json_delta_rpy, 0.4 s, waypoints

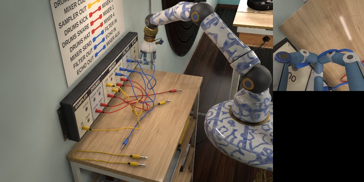R 621 -274 95, 18 0 -98, -47 88 -9, 0, tips 0 -9 132, 5 4 133, -6 4 133. Base. Camera 90 1079 896, 33 -76 -56, -93 -37 -5

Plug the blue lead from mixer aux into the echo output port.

{"arm": {"position": {"x": 15.2, "y": -0.4, "z": -2.0}, "rotation": {"roll": 0.1, "pitch": -4.1, "yaw": 0.0}, "thumb": {"thumb_x": 0.0, "thumb_y": 7.5, "thumb_z": -5.0}, "index": {"index_x": -11.0, "index_y": -6.9, "index_z": -9.0}, "middle": {"middle_x": 10.5, "middle_y": -6.7, "middle_z": -8.5}}, "base": {"forward": 0.4, "left": 0.0, "turn_left": 0.0}}
